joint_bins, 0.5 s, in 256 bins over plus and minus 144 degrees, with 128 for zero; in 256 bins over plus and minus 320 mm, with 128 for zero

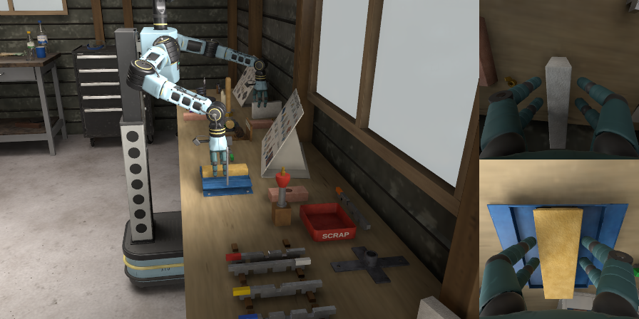R joints 106 117 -128 96 80 -66 -105, 246 -593 55, 2 0 -100, 1 100 0, 65, tips 19 -41 131, 19 41 131, -19 41 131, -19 -40 131. L joints 75 33 -91 61 84 -76 -55, 580 243 83, 0 0 -100, -12 99 0, 51, tips 19 34 131, 19 -34 131, -19 -34 131, -19 34 131. Torso joints 754. Base. Camera 86 -2047 677, 15 92 -37, 99 -16 0

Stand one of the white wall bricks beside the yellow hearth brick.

128 131 144 135 129 112 132 148 128 129 128 128 127 128 128 127 128 128 129 128 128 128 128 128 128 128 128 117 128 128 128 128 128 128 128 128 128 128 128 128 128 128 128 128
